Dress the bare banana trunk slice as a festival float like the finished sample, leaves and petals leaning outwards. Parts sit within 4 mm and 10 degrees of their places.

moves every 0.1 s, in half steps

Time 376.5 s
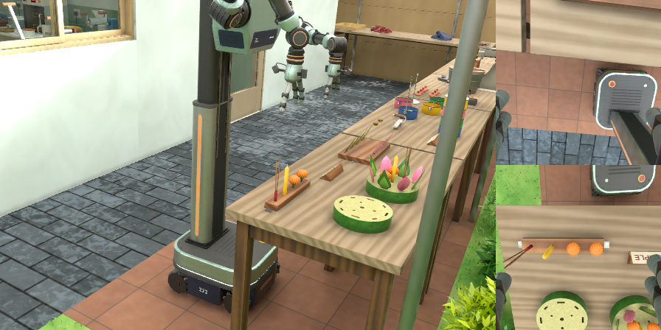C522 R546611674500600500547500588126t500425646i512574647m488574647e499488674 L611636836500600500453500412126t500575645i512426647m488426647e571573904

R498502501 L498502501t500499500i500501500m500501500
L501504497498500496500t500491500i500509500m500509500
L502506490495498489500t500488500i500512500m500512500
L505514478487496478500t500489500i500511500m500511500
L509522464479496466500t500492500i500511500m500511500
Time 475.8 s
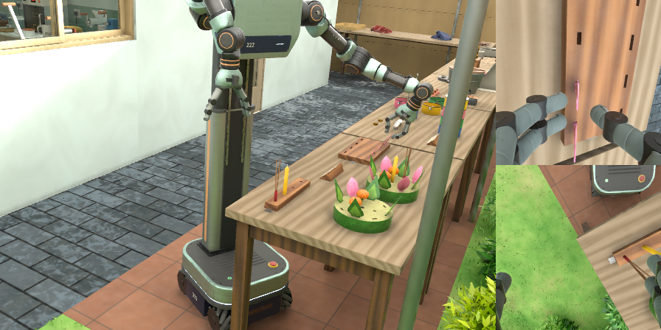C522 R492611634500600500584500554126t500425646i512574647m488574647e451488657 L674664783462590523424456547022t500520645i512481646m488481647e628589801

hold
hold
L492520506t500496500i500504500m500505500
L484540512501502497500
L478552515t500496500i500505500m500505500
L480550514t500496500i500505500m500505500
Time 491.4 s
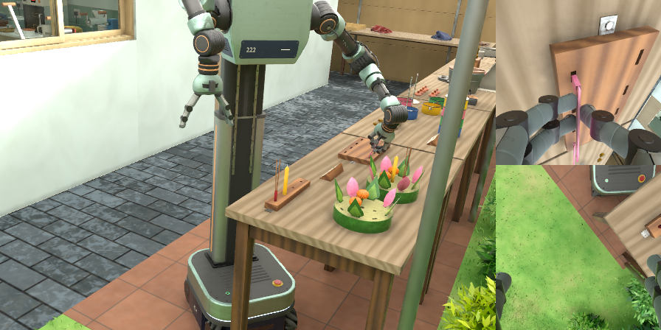C522 R477611610500600500592500539126t500425646i512574647m488574647e441488639 L650671753493579560425456549000t500509646i512492646m488493647e629585781

L543460466496508491500
L568452449495512485500
L586444438495514480500
L592434433494514478500
L588428435494514478500
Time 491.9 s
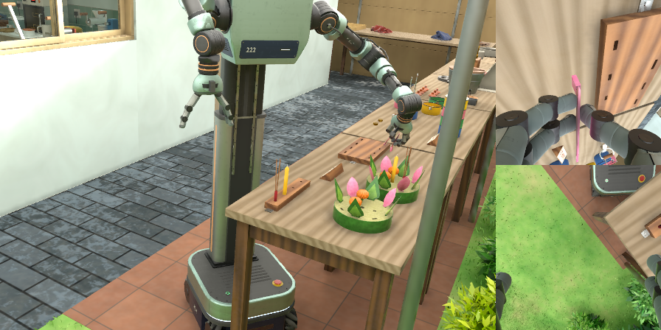C522 R477611609500600500592500539126t500425646i512574647m488574647e441488639 L668658739509582557425468558000t500509646i512492646m488493647e636580775

L588422435493514477500
L581420438493512477500
L580412436492510475500
L573412440490508476500
L570406443490508474500
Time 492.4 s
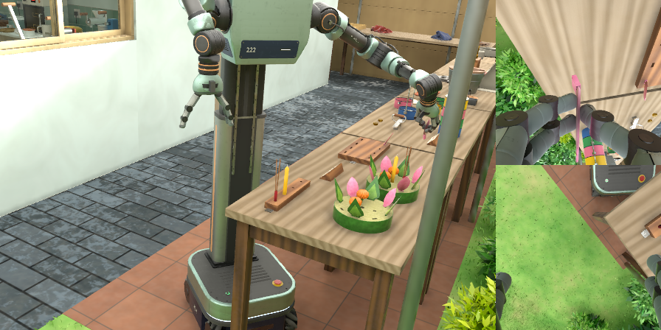C522 R477611609500600500592500539126t500425646i512574647m488574647e441488639 L691636722532581549427488567000t500509645i512492646m488493647e643576766

L568400447490508474500
L561400448489506477500
L555406449488504479500
L539434457490502485500
L524460468493500490500
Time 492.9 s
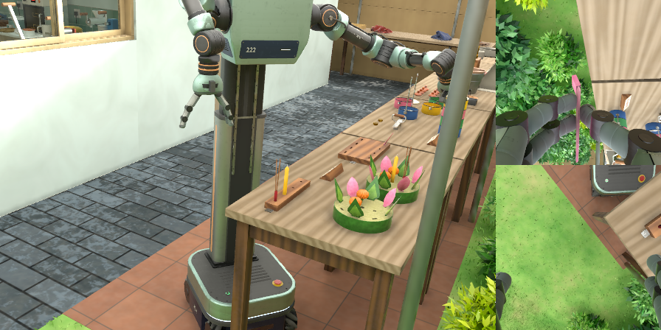C522 R477611609500600500592500539126t500425646i512574647m488574647e441488639 L707612708548578540429508570000t500508645i512492646m488493647e646575757

L512482483496500495500
hold
hold
hold
hold
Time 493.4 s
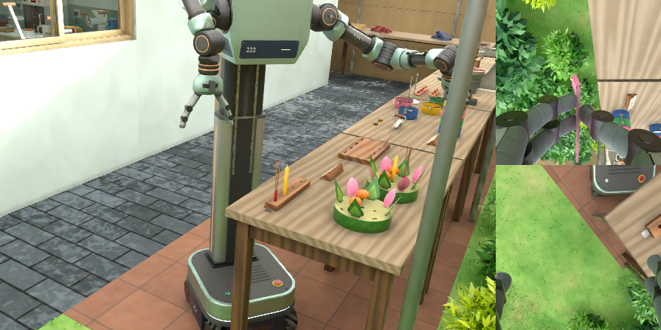C522 R477611609500600500592500539126t500425646i512574647m488574647e441488639 L708609706550578538429511570000t500508645i512492646m488493647e646576755

hold
L496502502
hold
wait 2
B501499496
B502495485
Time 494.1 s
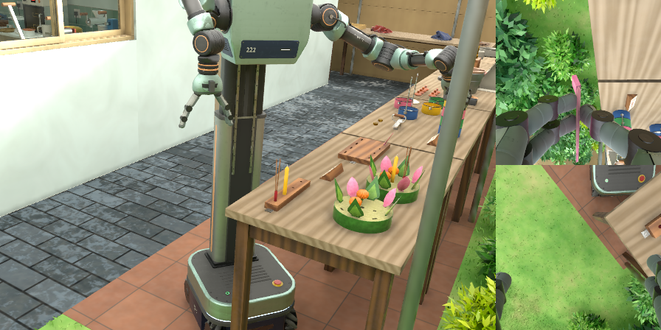C522 R476611610500600500593500538126t500425646i512574647m488574647e440488639 L708610705550578538430511570000t500508645i512492646m488493647e646576755

B504489470
B506483455
B508479442
B509475431
B509474428
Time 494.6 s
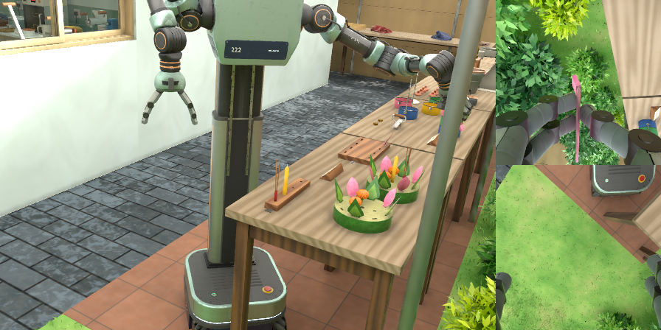C522 R445611612500600500598500519126t500425646i512574647m488574647e418488647 L690610660557578528445511583000t500508645i512492646m488493647e641576726

B509473427
B509475431
B508478438
B507482449
B505486461
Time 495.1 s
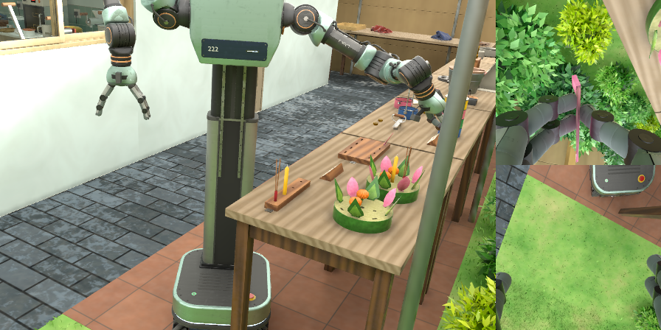C522 R409611622501600500600499497126t500425646i512574647m488574647e390488663 L660609615562577515464511593000t500508645i512492646m488493647e625576688

B503492477
hold
L504504505498500501500
L506504504
hold
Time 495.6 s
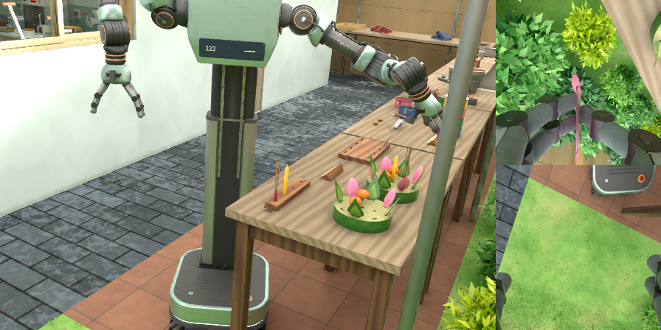C522 R407611625500600500600500495126t500425646i512574647m488574647e386488667 L657610611562578512467511594000t500508645i512492646m488493647e622576682

hold
hold
hold
hold
hold
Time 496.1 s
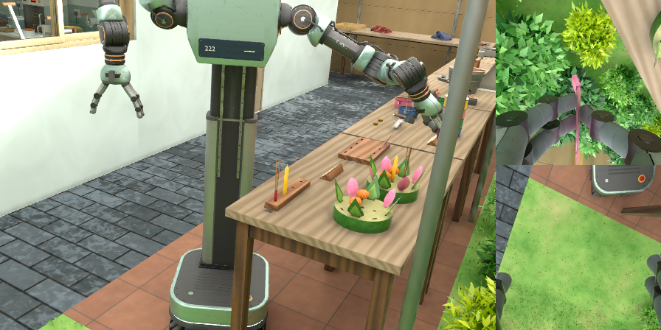C522 R406611624500600500600500495126t500425646i512574647m488574647e386488667 L656610611562578512467512594000t500508645i512492646m488493647e622576682

L493516499491504504500
L482534495482508509500
L470550493475514512500
L459564489472518516500
L450568489475518517500
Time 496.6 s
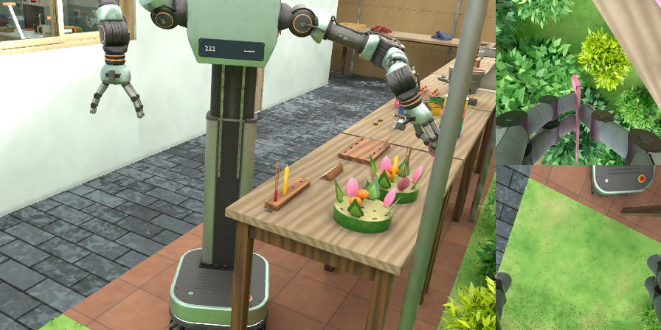C522 R406611624500600500600500495126t500425646i512574647m488574647e386488667 L650621608555583492475526593000t500508645i512492646m488493647e628564690

L444570485483516515500
L440566482492514511500
L445560482502510508500
L448554485512504505500
L448552485518502505500
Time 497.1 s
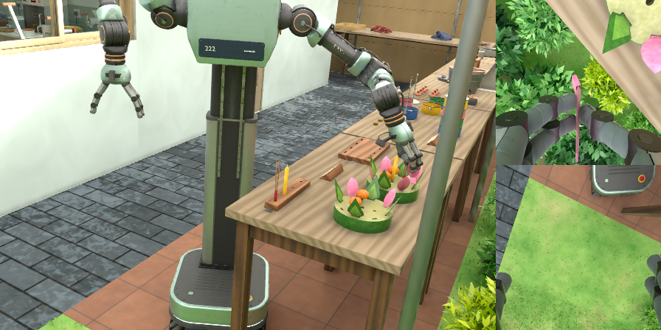C522 R406611624500600500600500495126t500425646i512574647m488574647e386488667 L635637604546588488480524595000t500508645i512492646m488493647e620583691

L445550482524502504500
L444554481536498505500
L436564478548496508500
L436562478550496507500
L443556483547496506500
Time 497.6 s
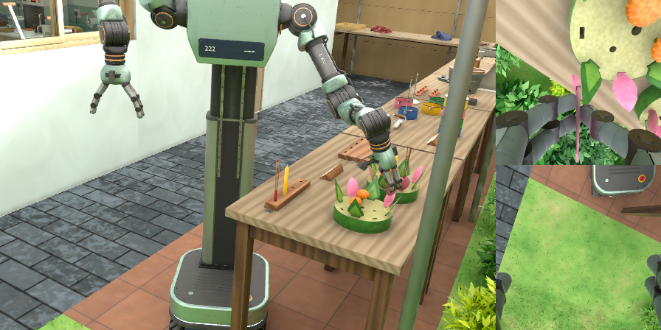C522 R406611624500600500600500495126t500425646i512574647m488574647e386488667 L620652599541589521478487597000t500508645i512492646m488493647e590604668

L454550487542496504500
L467546492532498502500
L478542495523498502500
L489528501
L496512500503500501500
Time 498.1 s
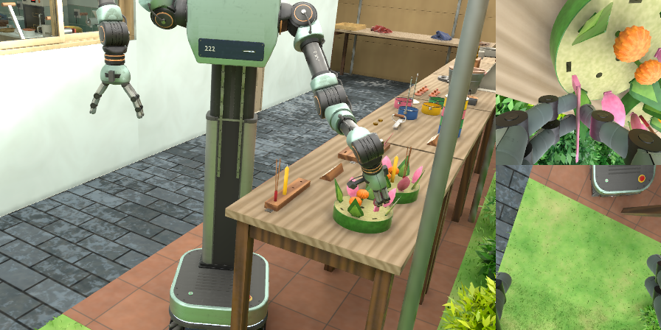C522 R406611624500600500600500495126t500425646i512574647m488574647e386488667 L613661597538583541477466591000t500508645i512492646m488493647e576600650

hold
hold
L501508502499502498500
L499516503499504498500
L500522504500504500500
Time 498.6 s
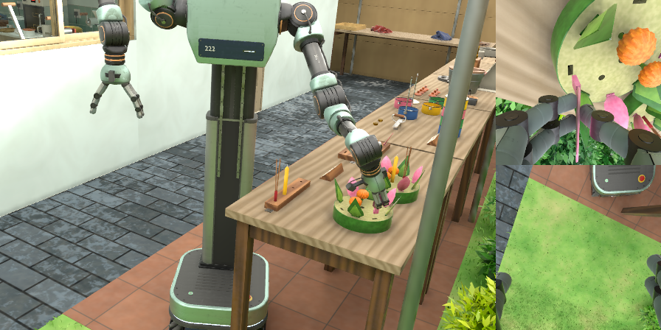C522 R406611624500600500600500495126t500425646i512574647m488574647e386488667 L613663597540583540479466592000t500508645i512492646m488493647e575600651

L500522504
L501520502
L501516502
L501514502
L498514501
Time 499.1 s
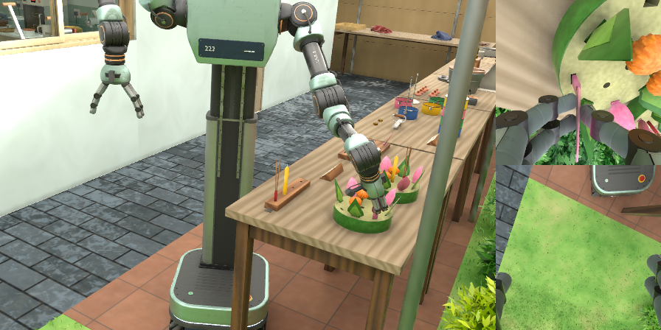C522 R406611624500600500600500495126t500425646i512574647m488574647e386488667 L613668597540583540479466592000t500508645i512492646m488493647e575600650

L498516501
L501518502t500494497i500503500
L501518502
L501514502
L499508503
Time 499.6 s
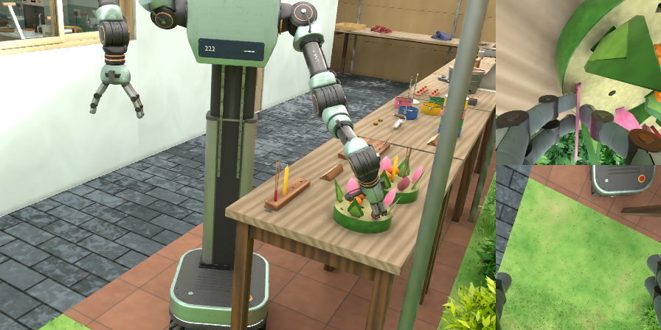C522 R406611624500600500600500495126t500425646i512574647m488574647e386488667 L613671597539583540479466592000t500508645i512491647m488493647e574599648

hold
hold
hold
L500500500t500497499i500502499m500502499
Lt500501500i500501500m500501500
L500498500t500502500i500498500m500499500
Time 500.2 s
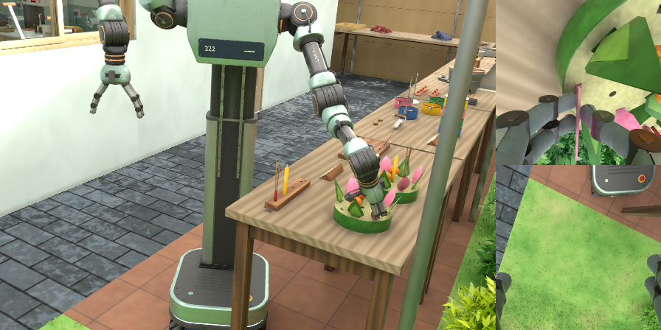C522 R406611624500600500600500495126t500425646i512574647m488574647e386488667 L613671597540583540479466592001t500510646i512491647m488492647e574599648

L497496499t500503500i500497500m500497500
L492484493t500503500i500495500m500496500
L485468483t500507500i500492500m500492500
L477450476t500508500i500492500m500491500
L473436473
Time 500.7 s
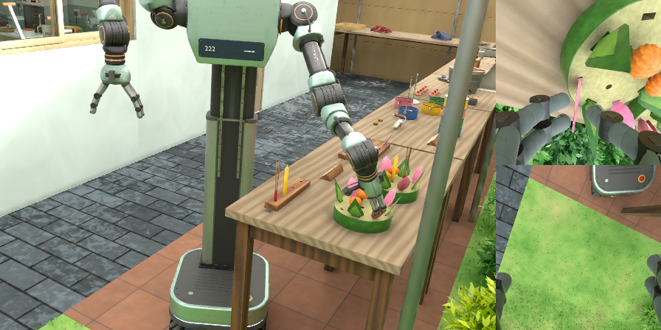C522 R406611624500600500600500495126t500425646i512574647m488574647e386488667 L609663593540583540479466592017t500518646i512482647m488484647e572598646

L483422484
L497412495
L518420496494500501500t500501500
L537432489487502500500
L562436490482502495500
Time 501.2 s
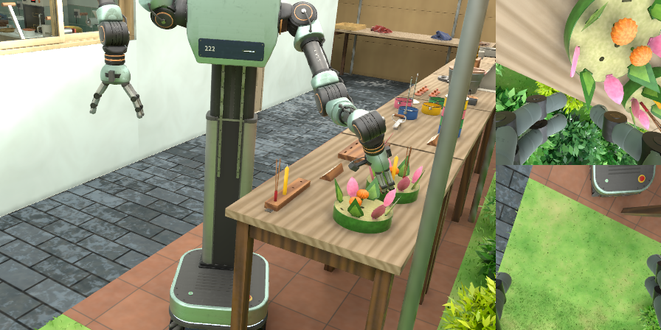C522 R406611624500600500600500495126t500425646i512574647m488574647e386488667 L613643589540585534480472594022t500520646i512481647m488481647e576598648

L577436494481502494500
L570454506
L550478516495500498500
L526494516499500498500
L508500507
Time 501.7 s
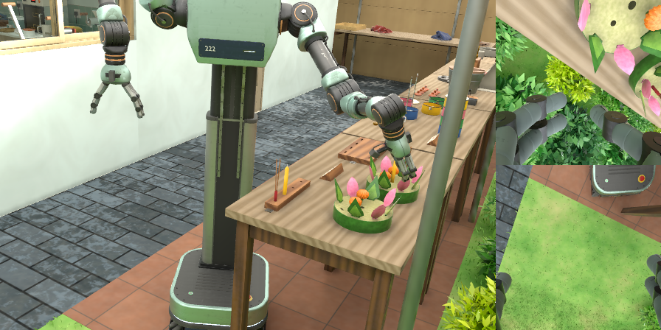C522 R406611624500600500600500495126t500425646i512574647m488574647e386488667 L626635591543586527480480596022t500520646i512481647m488481647e587596652

hold
hold
hold
B498502506
B495504516
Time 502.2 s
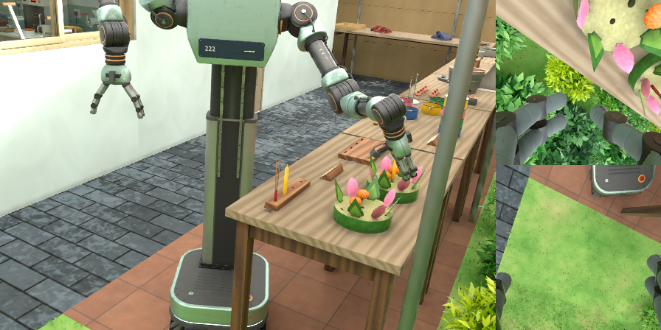C522 R407611624500600500600500496126t500425646i512574647m488574647e387488666 L628635592543586528479480596022t500520646i512481647m488481647e587596653

B490507529
B486510540
B482512551
B479514559
B476516568
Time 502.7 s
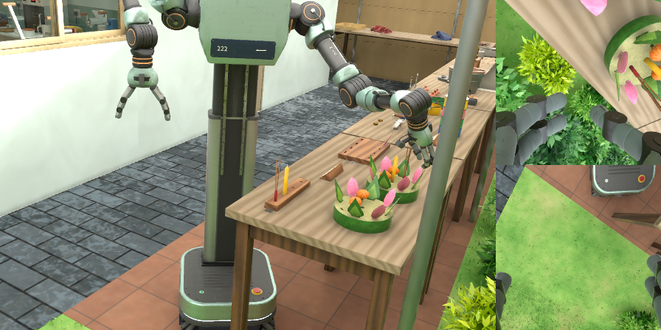C522 R431611619500600500599500513126t500425646i512574647m488574647e401488658 L654635626538586535463480590022t500520646i512481647m488481647e602596675

B474517574
B473517579
B472518581
B471519582
B472518581
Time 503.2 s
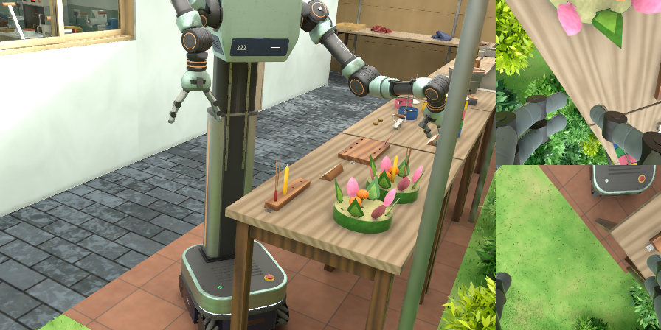C522 R472611620500600500591500540126t500425646i512574647m488574647e431488650 L683635690526586544439480576022t500520646i512481647m488481647e619596722

B473518579
B474517573
B476516567
B479513559
B484511549
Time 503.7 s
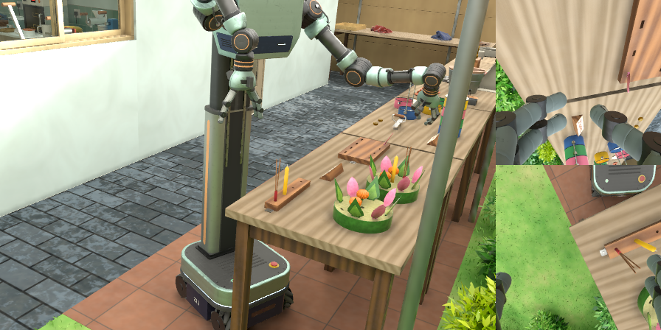C522 R504611631500600500579500561126t500425646i512574647m488574647e460488649 L693635750514586549422480559022t500520646i512481647m488481647e623596767

B487509539
B491507528
B495504516
hold
hold
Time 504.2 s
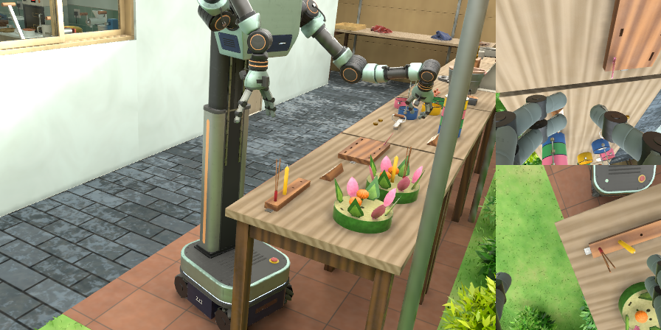C522 R513611635500600500574500567126t500425646i512574647m488574647e470488651 L693635767511586550418480553022t500520646i512481647m488481647e621596782

hold
hold
hold
hold
hold
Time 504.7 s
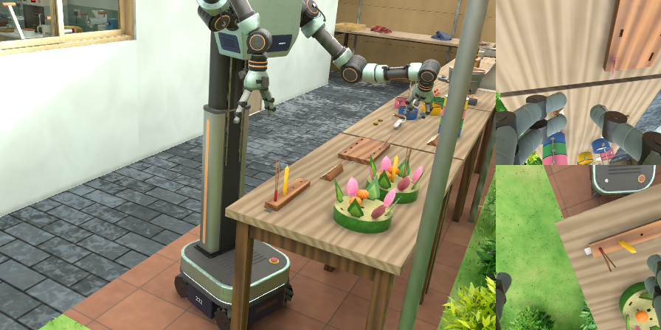C522 R513611635500600500574500567126t500425646i512574647m488574647e469488651 L693635767511586550418480553022t500520646i512481647m488481647e621596782

hold
L494514514493506495500
L486530531488512490500
L475554554486516489500
L468568567490516494500
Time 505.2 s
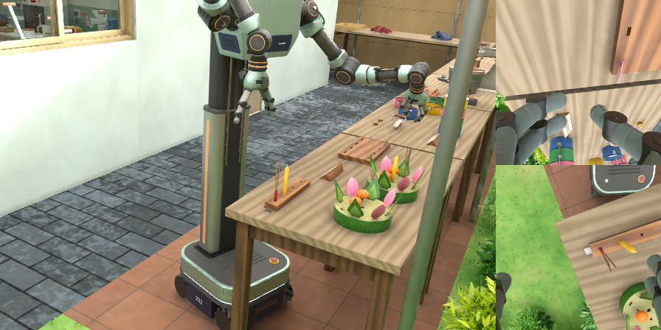C522 R513611635500600500574500567126t500425646i512574647m488574647e469488651 L690643774520588542422489561022t500520646i512481647m488481647e618600795

L463576574504506507500
L465578570517494521500
L470576561524486531500
L474572555527482533500
L479560544522484527500
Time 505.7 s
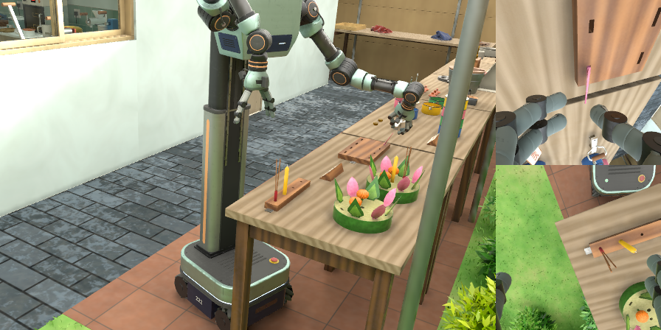C522 R513611634500600500574500567126t500425646i512574647m488574647e469488651 L681662791497582557423462551022t500520646i512481647m488481647e615602799

L484550530513490518500
L491530518506496508500
hold
hold
hold
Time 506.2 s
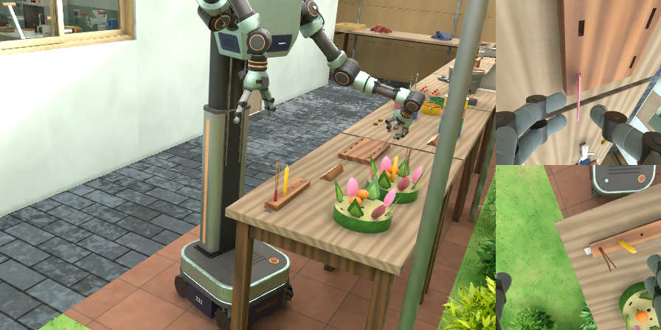C522 R513611635500600500574500567126t500425646i512574647m488574647e469488651 L680667794491579561423456547022t500520646i512481647m488481647e616601793

hold
hold
L496518515500502500500t500495500i500506500m500505500
L493534528498504501500
L493542535t500495500i500506499m500505500
L493540532t500495500i500507499m500506500
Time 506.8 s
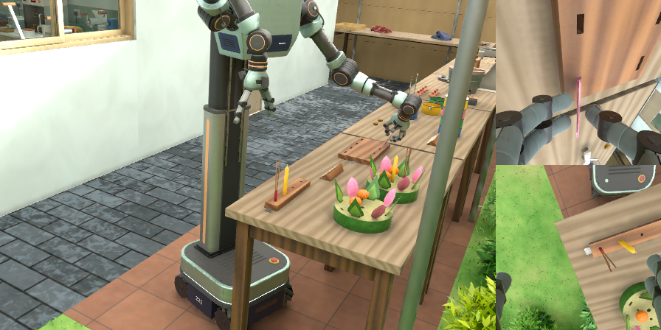C522 R513611635500600500574500567126t500425646i512574647m488574647e469488651 L679673799492579560425456548011t500515646i512486647m488486647e615602795

L496532524t500495500i500506500m500506500
L497522517t500495500i500505500m500506500
Lt500495500i500505500m500506500
L497504504t500495500i500505500m500505500
Lt500498499i500502499m500502499
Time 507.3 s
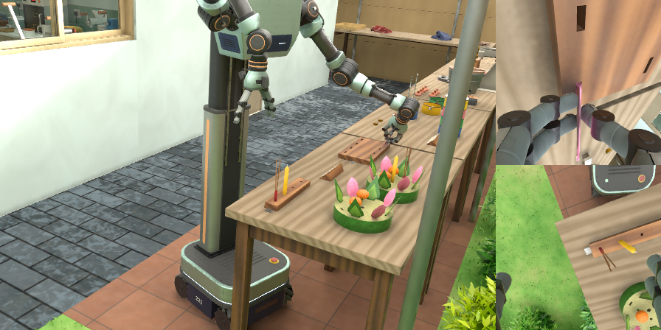C522 R513611635500600500574500567126t500425646i512574647m488574647e469488651 L679677801492580560424456548000t500510646i512492648m488493648e615602795

Lt500495497i500504498m500504498
Lm500504497
Lt500493497i500506498m500505498
L498500501
L500490500
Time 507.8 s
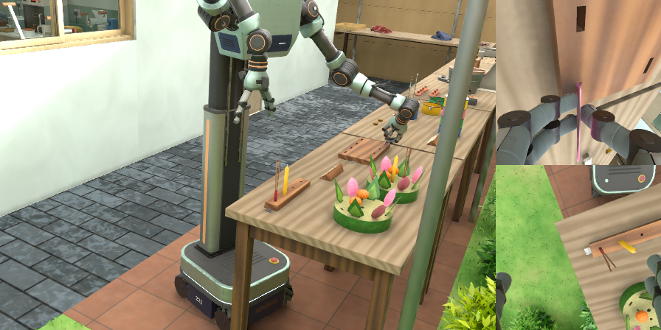C522 R513611635500600500574500567126t500425646i512574647m488574647e469488651 L678677801492580560425456548000t500509645i512493647m488493647e615602795

L500480500
L503472501
L500468500500502500500
L499454494497504499500
L497440486496510500500
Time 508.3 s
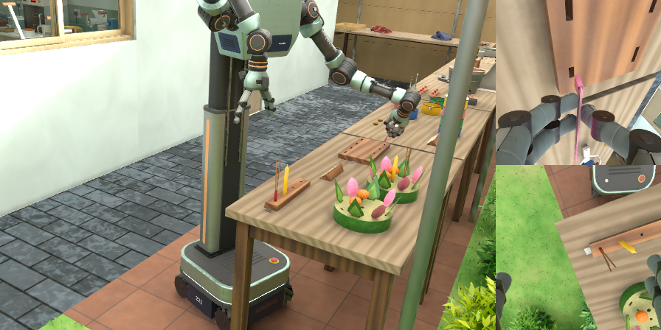C522 R513611635500600500574500567126t500425646i512574647m488574647e469488651 L679667800494580559425457551000t500509645i512493647m488493647e614602800

L494430465488524499500
L488424444483538497500
L484430426479550497500
L484440417479556497500
L487460428483546497500
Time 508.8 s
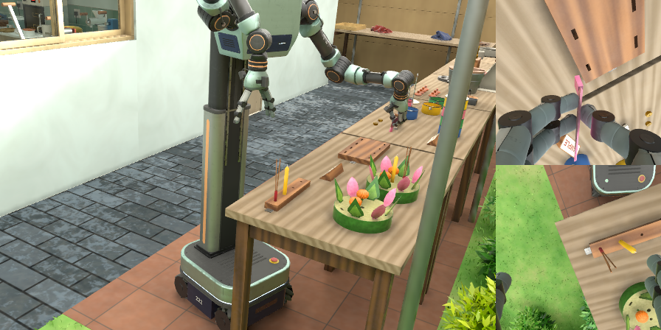C522 R513611635500600500574500567126t500425646i512574647m488574647e469488651 L677650783517588544451469581000t500509645i512493647m488493647e611602812

L492476451488530499500
L497492475494516501500
hold
hold
L499500503
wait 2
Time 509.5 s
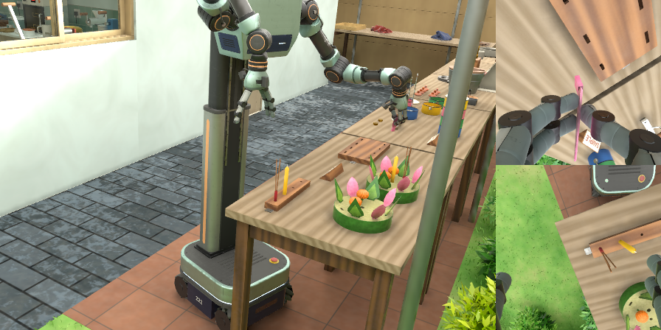C522 R513611635500600500574500567126t500425646i512574647m488574647e469488651 L676648778521590539459472587000t500509645i512493647m488493647e610603813

B500498498
B499489492
B498476483
B497463473
L488494495501500497500 B495452464
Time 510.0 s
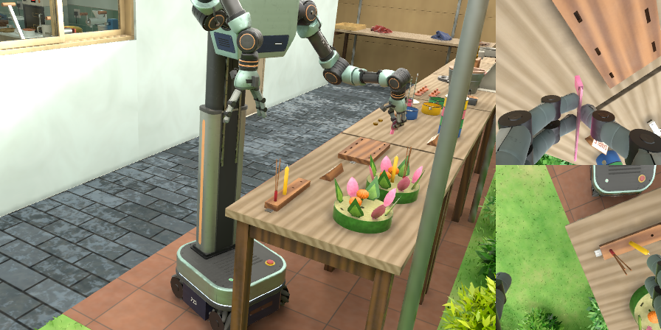C522 R502611630499600500577501564126t500425646i512574647m488574647e458488647 L671649766522590537463472589000t500509645i512493647m488493647e605602803

B493443457
B492436452
B492434450
B493436451
B493438452
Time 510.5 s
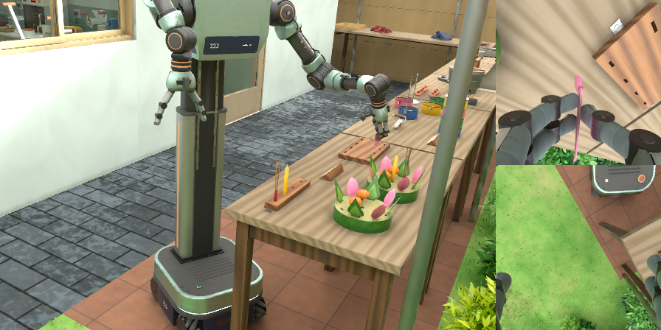C522 R451611615500600500587500550126t500425646i512574647m488574647e412488640 L641648720529590533478472594000t500509645i512493647m488493647e583603769

B494444457
B494453463
B496462470
B497475481
B499488491
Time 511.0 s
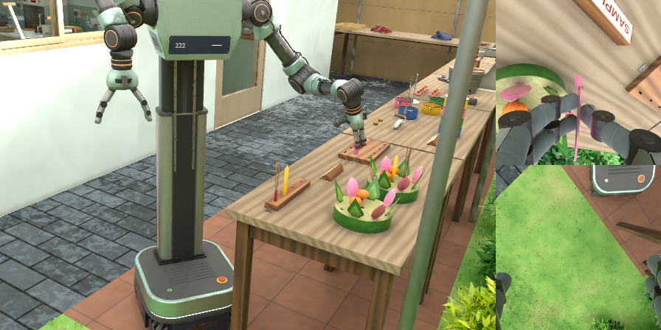C522 R413611610501600500592499539126t500425646i512574647m488574647e378488639 L615648691533590530490472595000t500509645i512493647m488493647e564603746

hold
hold
hold
hold
hold
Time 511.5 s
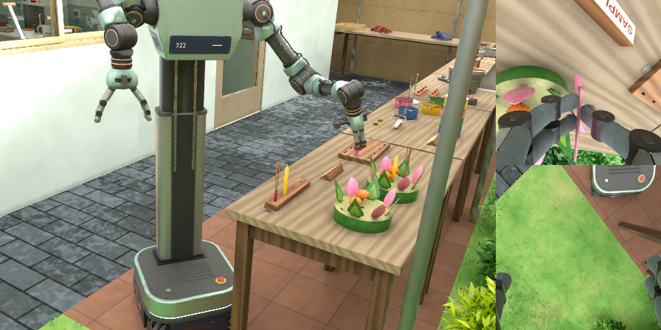C522 R414611610500600500592500538126t500425646i512574647m488574647e378488639 L616649691532590529490472596000t500509645i512493647m488493647e564603746

hold
L501500502
hold
hold
hold
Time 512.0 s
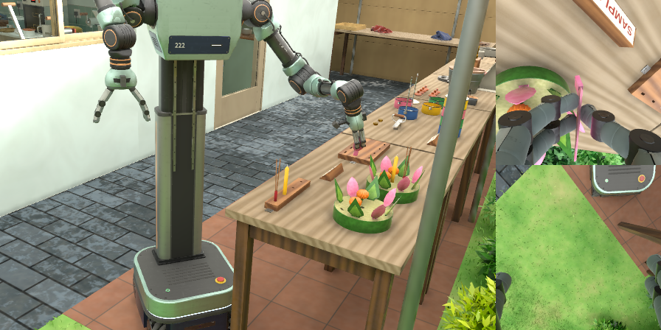C522 R414611610500600500592500538126t500425646i512574647m488574647e377488639 L615648691533590530490472596000t500509645i512493647m488493647e564603746

L494486496497504499500
L491474486493512499500
L481468465485526496500
L468470444477540494500
L458476427471552492500
